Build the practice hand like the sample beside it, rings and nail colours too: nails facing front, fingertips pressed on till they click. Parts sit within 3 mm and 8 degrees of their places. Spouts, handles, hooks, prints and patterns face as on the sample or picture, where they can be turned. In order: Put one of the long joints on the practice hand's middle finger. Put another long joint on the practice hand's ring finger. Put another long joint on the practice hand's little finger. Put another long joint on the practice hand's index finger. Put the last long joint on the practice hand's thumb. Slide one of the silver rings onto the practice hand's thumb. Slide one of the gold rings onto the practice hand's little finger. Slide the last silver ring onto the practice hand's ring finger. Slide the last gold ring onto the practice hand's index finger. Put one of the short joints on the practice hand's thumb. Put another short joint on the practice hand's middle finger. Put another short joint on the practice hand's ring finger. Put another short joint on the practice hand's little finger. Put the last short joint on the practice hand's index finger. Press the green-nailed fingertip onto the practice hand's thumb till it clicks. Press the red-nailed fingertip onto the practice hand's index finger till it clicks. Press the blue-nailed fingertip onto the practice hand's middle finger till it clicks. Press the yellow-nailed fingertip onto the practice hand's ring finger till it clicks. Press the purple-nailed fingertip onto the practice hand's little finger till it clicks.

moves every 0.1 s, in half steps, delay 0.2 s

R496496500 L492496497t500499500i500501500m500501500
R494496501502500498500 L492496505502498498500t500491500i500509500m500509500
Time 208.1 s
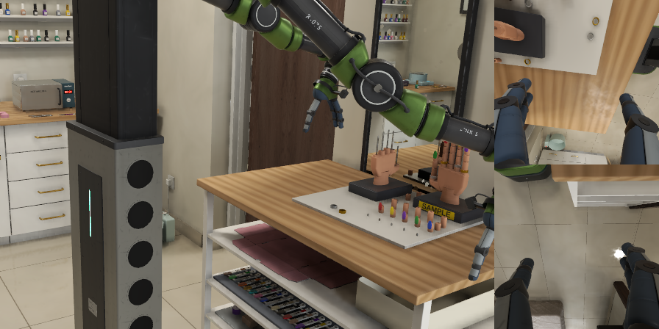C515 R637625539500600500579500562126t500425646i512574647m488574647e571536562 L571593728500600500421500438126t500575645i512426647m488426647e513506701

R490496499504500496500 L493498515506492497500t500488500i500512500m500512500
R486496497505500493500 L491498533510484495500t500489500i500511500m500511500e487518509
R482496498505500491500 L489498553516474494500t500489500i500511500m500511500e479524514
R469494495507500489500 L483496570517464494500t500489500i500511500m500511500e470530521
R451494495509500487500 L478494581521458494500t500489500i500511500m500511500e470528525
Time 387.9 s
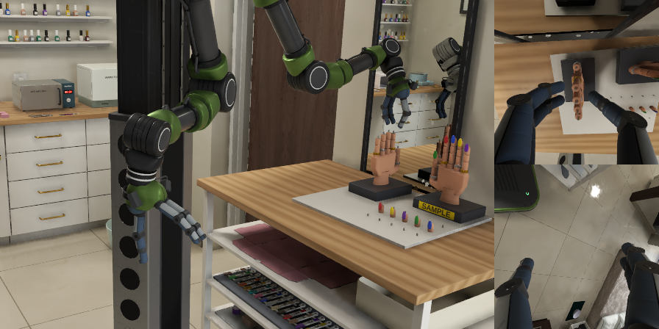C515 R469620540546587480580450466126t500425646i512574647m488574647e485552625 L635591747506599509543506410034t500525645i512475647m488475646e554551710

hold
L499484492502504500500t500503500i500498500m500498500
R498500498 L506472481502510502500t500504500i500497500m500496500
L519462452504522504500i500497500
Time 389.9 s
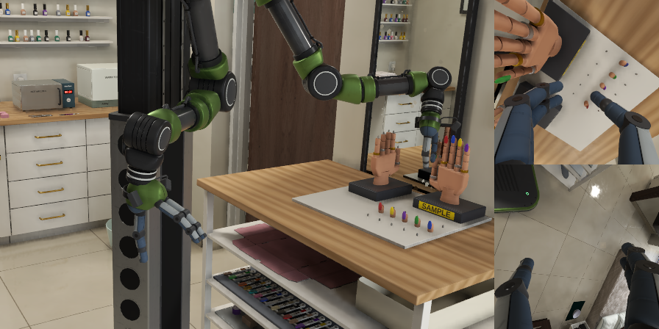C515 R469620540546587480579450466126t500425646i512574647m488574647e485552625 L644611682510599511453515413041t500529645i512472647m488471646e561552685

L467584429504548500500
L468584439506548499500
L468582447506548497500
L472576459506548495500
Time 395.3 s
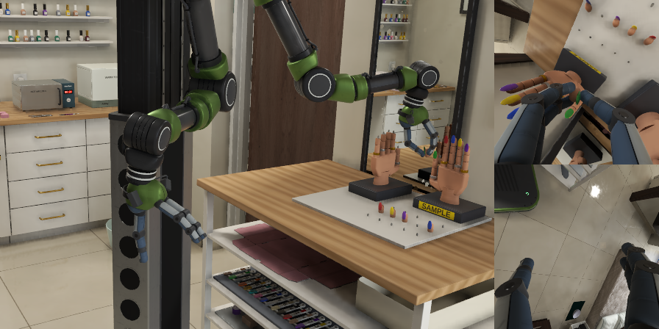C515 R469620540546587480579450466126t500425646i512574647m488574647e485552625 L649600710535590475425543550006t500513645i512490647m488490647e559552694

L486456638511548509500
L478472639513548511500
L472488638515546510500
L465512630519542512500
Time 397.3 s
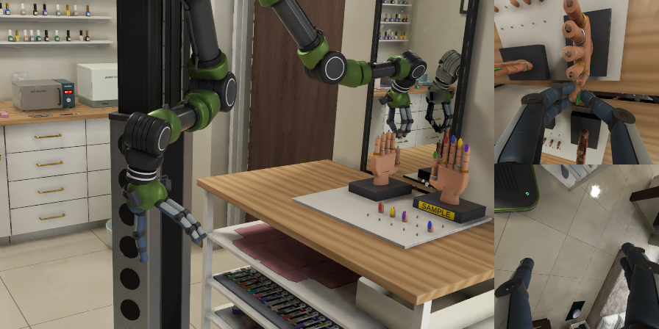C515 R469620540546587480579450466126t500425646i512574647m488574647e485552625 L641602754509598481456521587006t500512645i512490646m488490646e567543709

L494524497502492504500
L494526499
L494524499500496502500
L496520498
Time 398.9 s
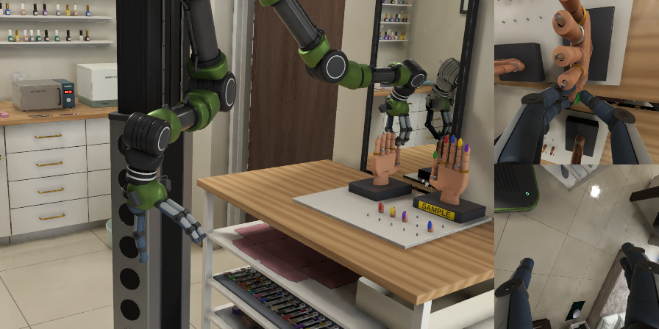C515 R469620540546587480579450466126t500425646i512574647m488574647e485552625 L641609754509598482452520585004t500511644i512490646m488489646e568542710

L494530501492500497500
L496532500492500497500t500485493i500516493m500516493
L496534498t500484493i500515494m500516494
L496536498
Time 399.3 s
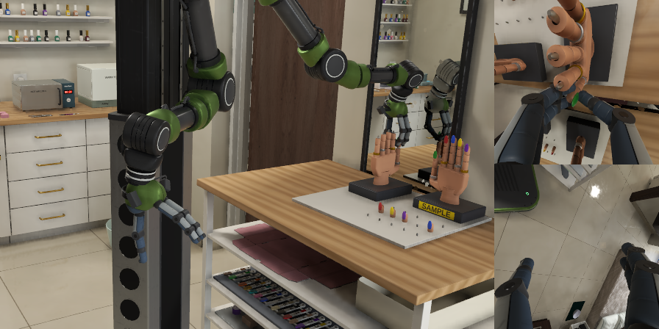C515 R469620540546586480579450466126t500425646i512574647m488574647e485552625 L641610754512597478453525584003t500509643i512490646m488488646e567542711

hold
L498524496
L498518496
L498510496
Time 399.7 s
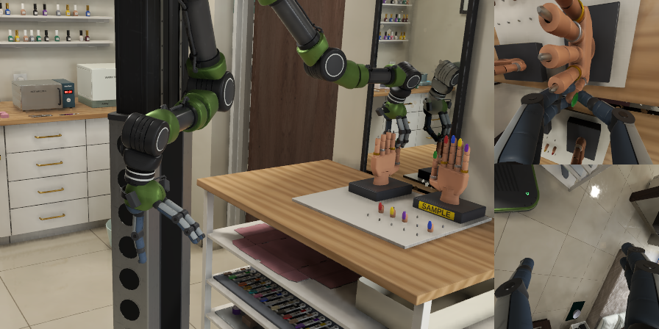C515 R468620540546586480579450466126t500425646i512574647m488574647e485552625 L640611754513596476453527584003t500509643i512490646m488488646e567542712

L498504496
L498498496
hold
hold
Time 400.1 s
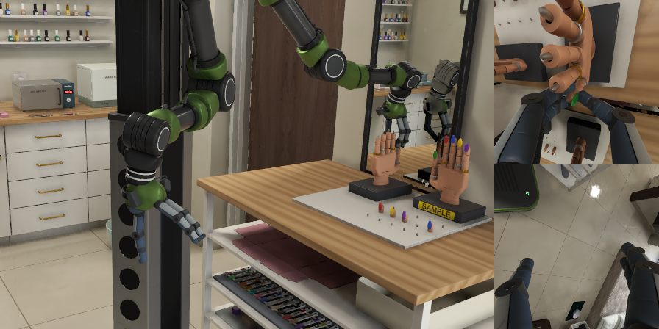C515 R469620540546586480579450466126t500425646i512574647m488574647e485552625 L640611754512596476453527584003t500509643i512490646m488488646e567542712

hold
hold
L498498498
L496496498
L496494498
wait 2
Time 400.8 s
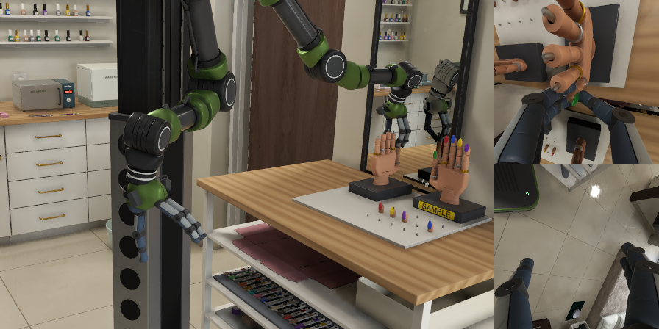C515 R469620540546587480579450466126t500425646i512574647m488574647e485552625 L640611754512596476453526584003t500510644i512490647m488489647e567543711

hold
Lt500491496i500507497m500508497
Lt500499500i500501500m500501500
Lt500501500i500499500m500499500
Lt500502500i500497500m500497500
Lt500503499i500496499m500496499
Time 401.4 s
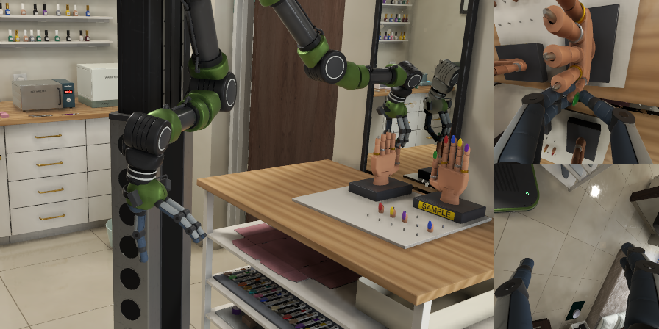C515 R469620540546587480579450466126t500425646i512574647m488574647e485552625 L640611754512596476453526584006t500512645i512489647m488488647e567543711

L498498498t500509500i500490499m500491499
Lt500517501i500480499m500482499
Lt500514501i500481499m500483499
Li500490500m500491500
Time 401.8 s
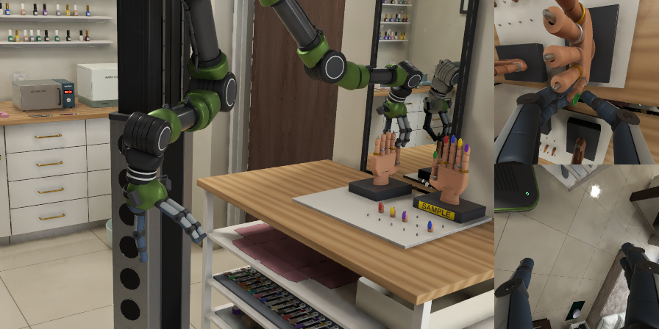C515 R469620540546587480579450466126t500425646i512574647m488574647e485552625 L640611754511596476453526584025t500521645i512480646m488479646e567543711

Li500498500m500499500
Li500502501m500502501
hold
L496496498
L496494498
L496484498
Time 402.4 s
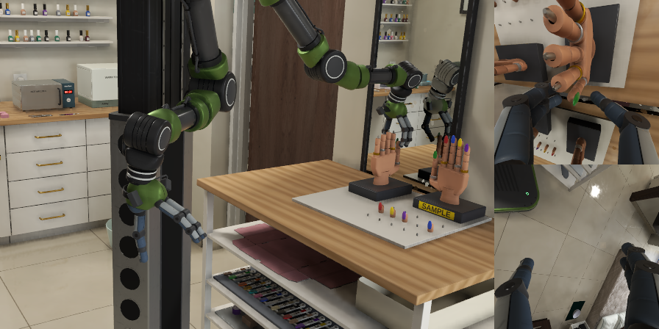C515 R469620540546587480579450466126t500425646i512574647m488574647e485552625 L641611754511596476453526584041t500529645i512471647m488471647e567542711

L498468498
L500442498496498496500
L501410494489498493500
L504390481483496490500
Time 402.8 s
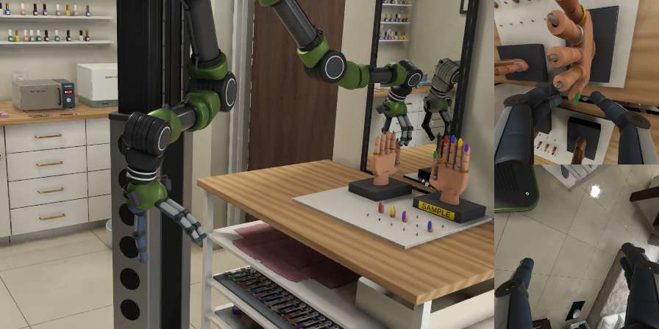C515 R469620540546587480579450466126t500425646i512574647m488574647e485552625 L640608754512596476453526584041t500529645i512471647m488471647e566543711

L510380463478492486500
L515398436474484485500
L521432407474476485500
L516476386476468484500
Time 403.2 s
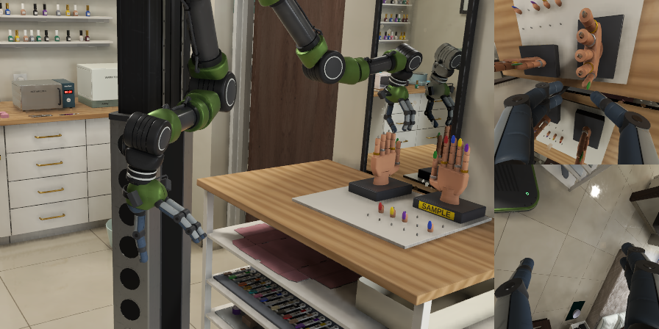C515 R469620540546587480579450466126t500425646i512574647m488574647e485552625 L642592751518593469452536580041t500529645i512471647m488471647e565543712

L507518373480462486500
L493552372487458489500
L479572375491454493500
L468584385496452496500
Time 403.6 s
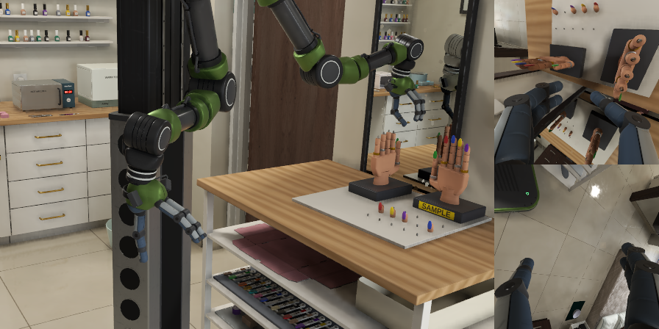C515 R469620540546587480580450466126t500425646i512574647m488574647e485552625 L645590731533587463441550564041t500529645i512471647m488471647e560549704

L457590394498452498500
L450590403500450500500
L445588411502450502500
L441584420503450506500
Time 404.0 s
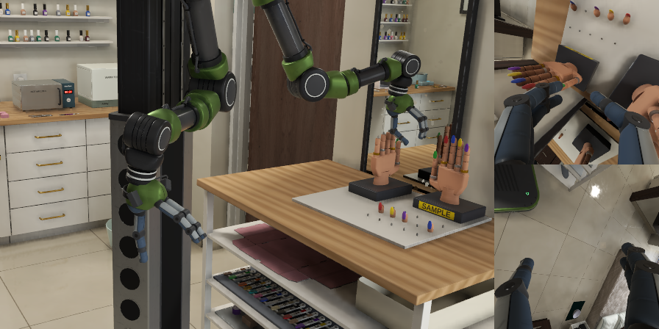C515 R469620540546587480579450466126t500425646i512574647m488574647e485552625 L641602716542586470429552548041t500529645i512471647m488471647e548558694

L438582430503450508500
L437576438503450510500
L438570446503452512500
L441564454503452514500
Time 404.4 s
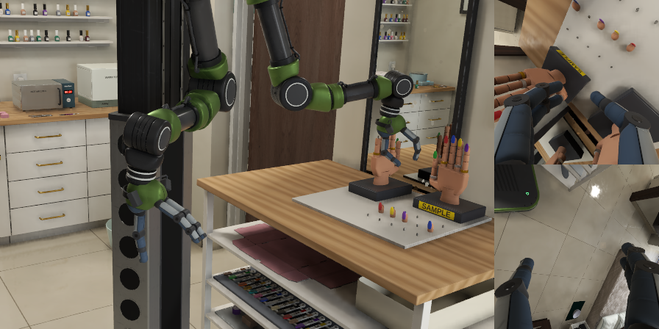C515 R469620540546587480579450466126t500425646i512574647m488574647e485552625 L632617702546588486416548525041t500529645i512471647m488471647e536562687

L444560460504452516500
L446556467502452518500
L451552471500454518500
L457548476498454520500
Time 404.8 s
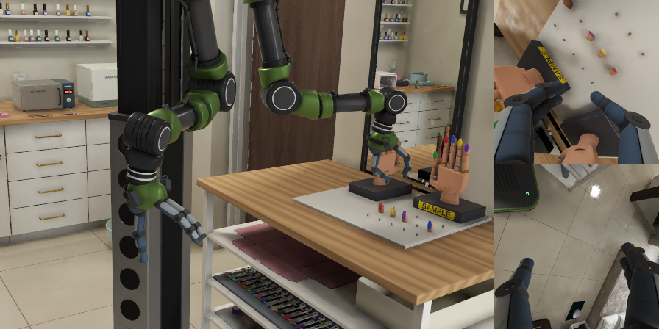C515 R469620540546587480579450466126t500425646i512574647m488574647e485552625 L624626696542591497410542506041t500529645i512471647m488471647e531563684

L464542482498454520500
L472538487496454523500
L479534490496456521500
L485528493494462519500
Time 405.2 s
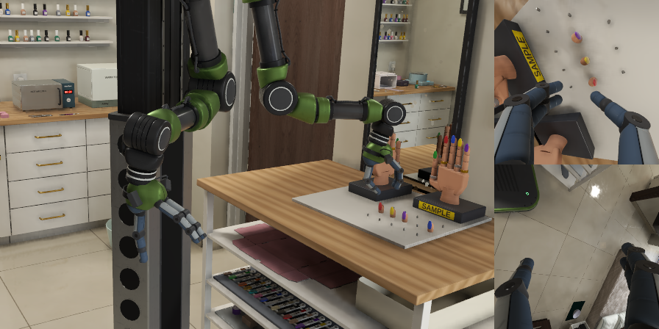C515 R469620540546587480579450466126t500425646i512574647m488574647e485552625 L618634693532595506407532482041t500529645i512471647m488471647e532563684

L492522497495470515500
L494512499495480511500
L496506498
hold
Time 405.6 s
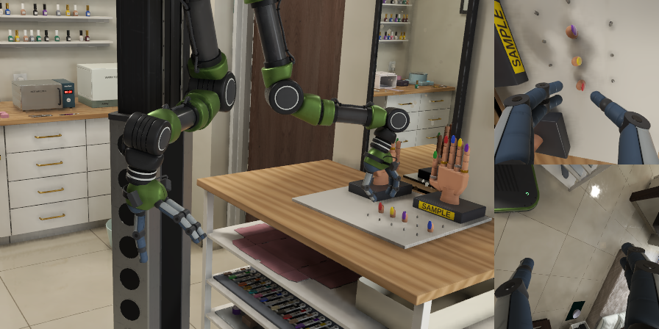C515 R469620540546587480579450466126t500425646i512574647m488574647e485552625 L615639692520598509410522461041t500529645i512471647m488471647e536562684

hold
hold
hold
hold
hold
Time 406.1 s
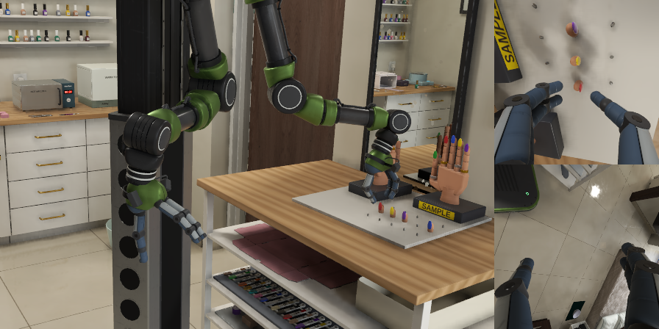C515 R469620540546587480579450466126t500425646i512574647m488574647e485552625 L615639691519598509411520460041t500529645i512471647m488471647e537562685

L498500500
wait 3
L498516500t500496500i500504500m500505500
L498532500i500505500
L498542502t500496500i500505500m500505500
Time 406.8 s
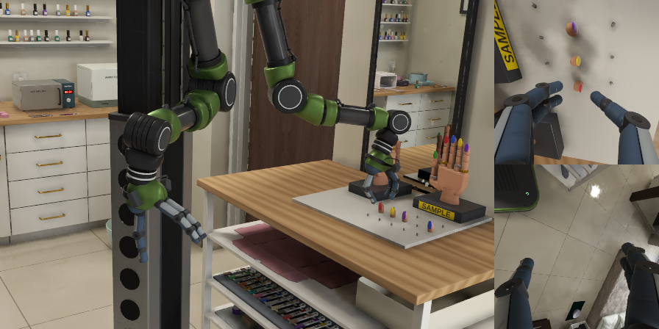C515 R469620540546587480579450466126t500425646i512574647m488574647e485552625 L615640692518598509411520460037t500528645i512473647m488473647e537562685

L498542502t500496500i500505500m500505500
L500532500t500496500i500505500m500505500
L500520500t500496500i500505500m500505500
Lt500496500i500505500m500505500
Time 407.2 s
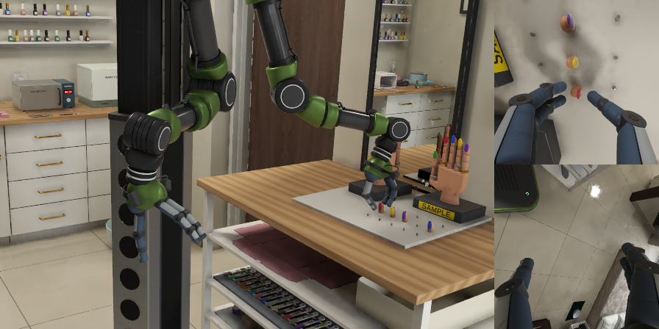C515 R469620540546587480579450466126t500425646i512574647m488574647e485552625 L615646692518598509411520460028t500523645i512478647m488479647e539561685

Lt500496501i500505500m500505500
L498500500t500496501i500505500m500505500
Lt500495500i500505500m500506500
Lt500494500i500505500m500506500
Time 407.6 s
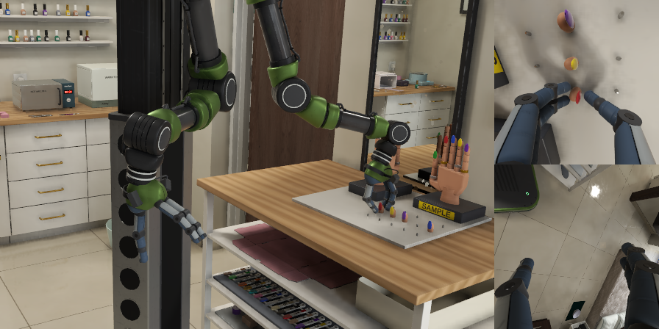C515 R469620540546587480579450466126t500425646i512574647m488574647e485552625 L616648692519598509411520460017t500519646i512484647m488484647e540561685

Lt500494500i500505500m500506500
Lt500499500i500506500m500506500
Lt500496498i500503498m500503498
L496492498t500491496i500506497m500506497
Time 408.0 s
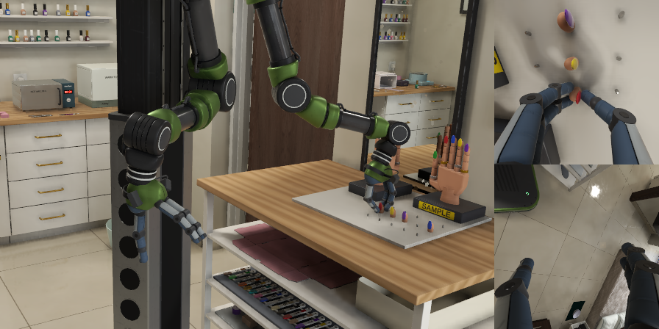C515 R469620540546587480579450466126t500425646i512574647m488574647e485552625 L616648692519598509411521460009t500515646i512489648m488490648e540561685

L496482498502500498500t500485493i500509495m500509495
L496474500502506496500i500510496m500510496
L498470500503512494500t500486494m500510496
L500466502503524490500t500487495i500510496
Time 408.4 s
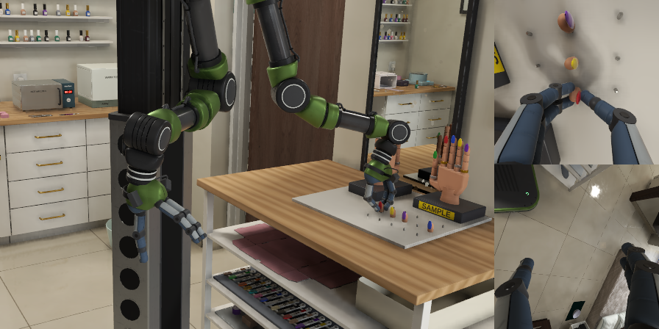C515 R469620540546587480580450466126t500425646i512574647m488574647e485552625 L615646692519598509411521460006t500513645i512489646m488490646e538562685

L504464502505532485500
L511462505504540483500
L517460506504542483500
L521458512504544483500
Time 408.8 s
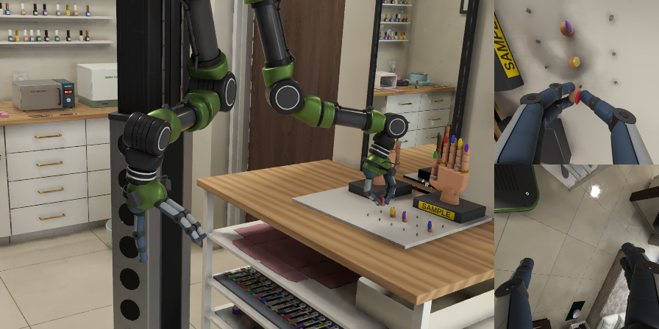C515 R469620540546587480579450466126t500425646i512574647m488574647e485552625 L617640692528596507407529477006t500513645i512489646m488490646e534563684

L526454515502546484500
L532452521503548486500
L537450524501548488500
L541448528499548490500
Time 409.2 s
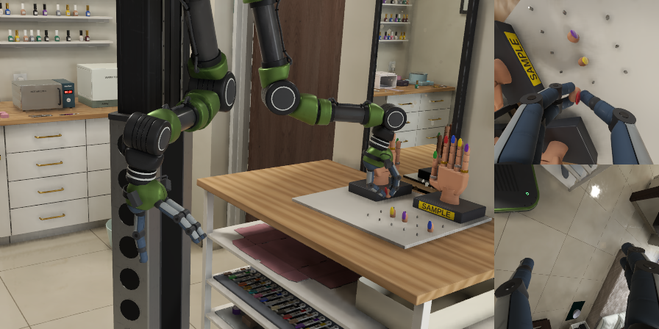C515 R469620540546587480579450466126t500425646i512574647m488574647e485552625 L621634694536593501407536498006t500513645i512489646m488490646e532563684

L544444534499548490500
L546442539499548492500
L547440545500548496500
L548438551500548498500
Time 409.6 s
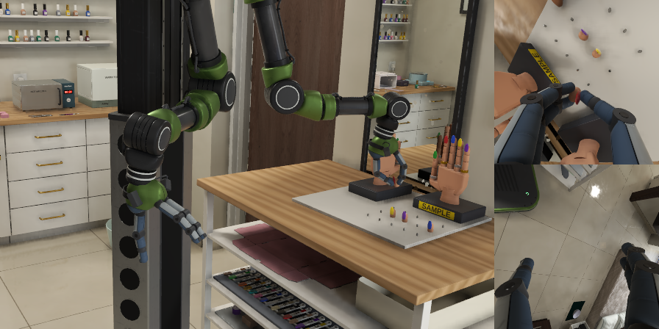C515 R469620540546587480579450466126t500425646i512574647m488574647e485552625 L628626699540591490412541522006t500513645i512489646m488490646e536562686

L546436558500548500500
L543434564502548502500
L539432570504548502500
L534430577504548504500
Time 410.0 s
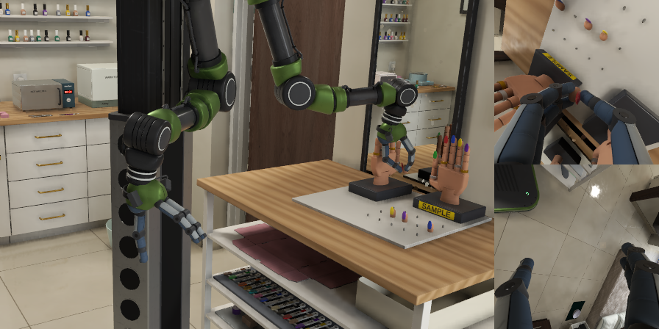C515 R469620540546587480579450466126t500425646i512574647m488574647e485552625 L636615709536591479422542547006t500513645i512489646m488490646e545559690

L527428584507548505500
L520424592509548507500
L510424599511548509500
L499424607513546511500
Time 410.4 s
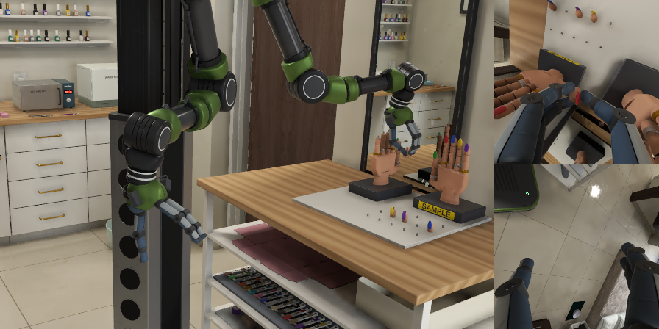C515 R469620540546587480579450466126t500425646i512574647m488574647e485552625 L640605720528592474434538564006t500513645i512489646m488490646e554554696

L487424612515544510500
L475428611517542510500
L467436606517538510500
L466452584517530510500
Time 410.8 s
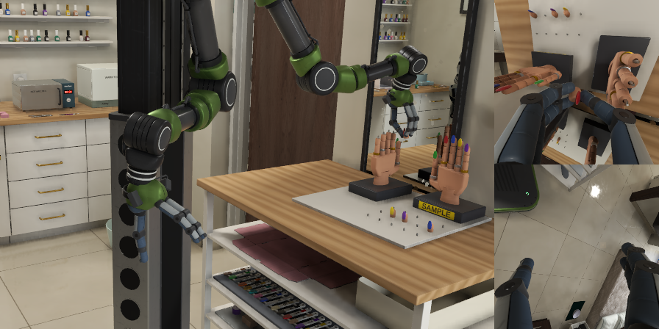C515 R469620540546587480579450466126t500425646i512574647m488574647e485552625 L639594737517595475450530581006t500512645i512489646m488490646e561550703

L472466557513522509500
L481482530509514505500
L489490513
hold
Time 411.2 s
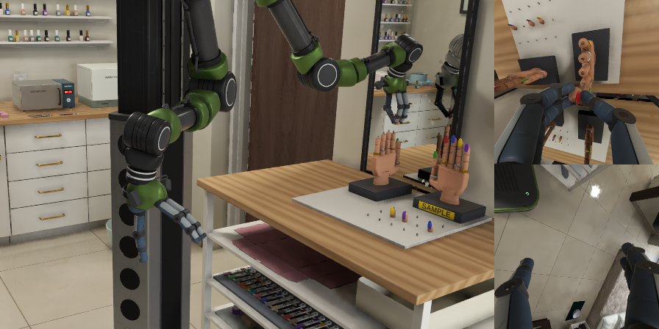C515 R469620540546587480579450466126t500425646i512574647m488574647e485552625 L635588749508598480461521590006t500512645i512489646m488490646e561548706

L496498500502500500500
hold
hold
L496508498500498500500
L496516496500496500500
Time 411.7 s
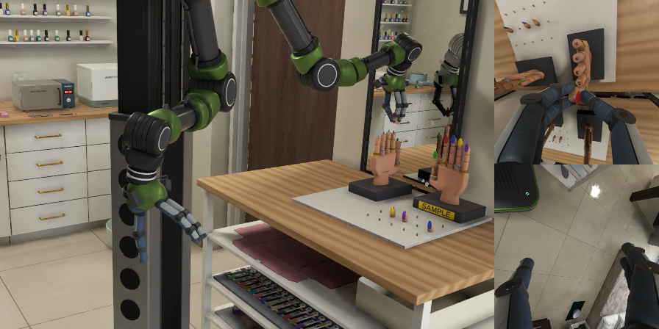C515 R469620540546587480579450466126t500425646i512574647m488574647e485552625 L634588749508598482462520590006t500512645i512489646m488490646e561548706

L496526496
L498528498500496498500
L498524498
L498520498
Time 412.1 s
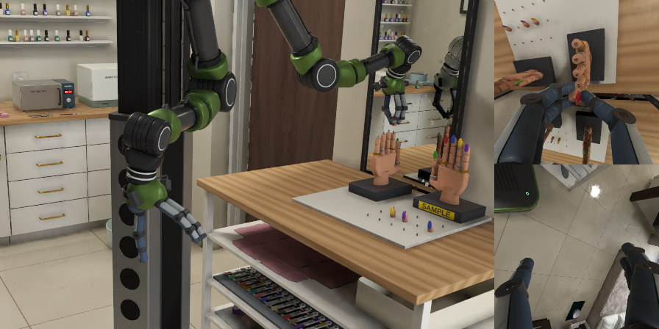C515 R469620540546587480579450466126t500425646i512574647m488574647e485552625 L634592749509598482460520589006t500512645i512489646m488490646e560549706

L496514498
L498512498
hold
hold
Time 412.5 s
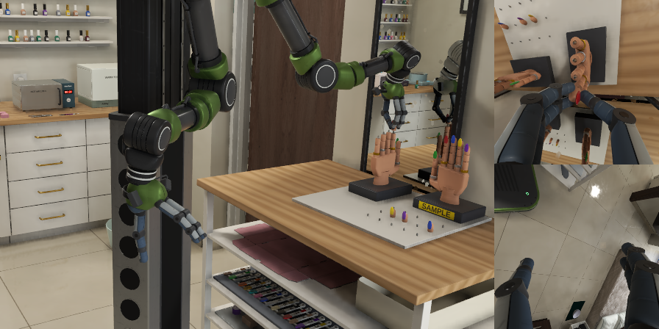C515 R469620540546587480579450466126t500425646i512574647m488574647e485552625 L634594749509598482460521589006t500512645i512489646m488490646e560549705

hold
L496502500t500486494i500512495m500513494
L496506500498500500500t500484492i500514494m500514493
L496510500496500498500t500483492m500515493
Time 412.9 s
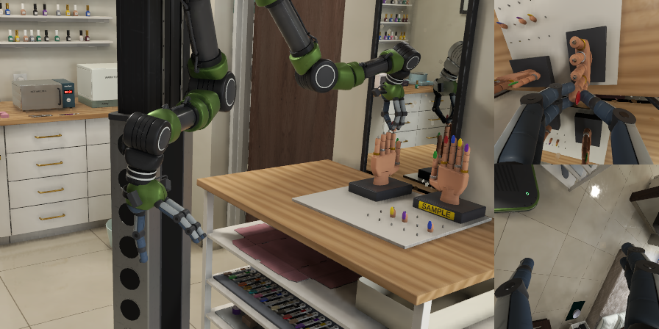C515 R469620540546587480579450466126t500425646i512574647m488574647e485552625 L634595749509598482460521589006t500512645i512489646m488490646e560549705

L496514500494500499500
L496520500494500497500
L496524500492500497500
L496526498492500497500
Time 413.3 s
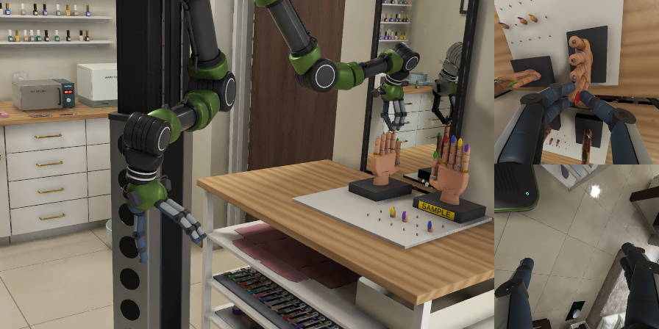C515 R469620540546587480579450466126t500425646i512574647m488574647e485552625 L634596749510597479460523589005t500512644i512490646m488491646e560549706

L496530498492500497500
L496528498
L496530498
L496528498
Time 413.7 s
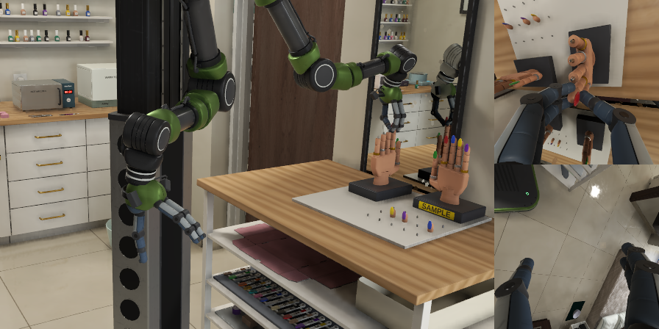C515 R469620540546586480579450466126t500425646i512574647m488574647e485552625 L634597749513596475460528588004t500511644i512490646m488490646e559549707

L496524498500500504500
L496518496
L498510496
L498504496
